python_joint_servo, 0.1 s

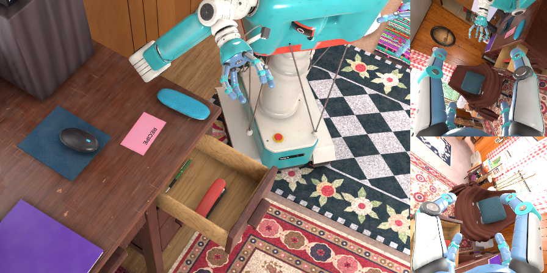R joints 45 70 21 133 -115 86 -66, 486 -343 417, 93 21 -30, 28 -94 20, 97, tips 0 -56 123, 54 0 123, 0 54 123, -54 0 123. L joints 57 47 3 142 -97 61 -84, 374 95 415, 35 -93 -7, -91 -32 -27, 126, tips 0 73 123, 73 0 123, 0 -73 123, -73 0 123. Torso joints 209. Camera 1154 -635 1332, -52 14 -84, 21 98 3
right.servo_j([0.793, 1.215, 0.359, 2.323, -2.008, 1.493, -1.160])
right.gripper.move(0.097)
right.move_thumb(0.000, -0.056, 0.123)
right.move_index(0.054, 0.000, 0.123)
right.move_middle(0.000, 0.054, 0.123)
right.move_ring(-0.054, 0.000, 0.123)
left.servo_j([0.989, 0.820, 0.045, 2.479, -1.698, 1.065, -1.472])
left.gripper.move(0.126)
left.move_thumb(0.000, 0.073, 0.123)
left.move_index(0.073, 0.000, 0.123)
left.move_middle(0.000, -0.073, 0.123)
left.move_ring(-0.073, 0.000, 0.123)
torso.move(0.209)

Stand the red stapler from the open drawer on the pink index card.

right.servo_j([0.814, 1.217, 0.242, 2.257, -1.989, 1.474, -1.306])
right.gripper.move(0.086)
right.move_thumb(0.000, -0.053, 0.124)
right.move_index(0.041, 0.000, 0.123)
right.move_middle(0.000, 0.041, 0.123)
right.move_ring(-0.041, 0.000, 0.123)
left.servo_j([0.984, 0.819, 0.045, 2.480, -1.698, 1.064, -1.477])
torso.move(0.210)
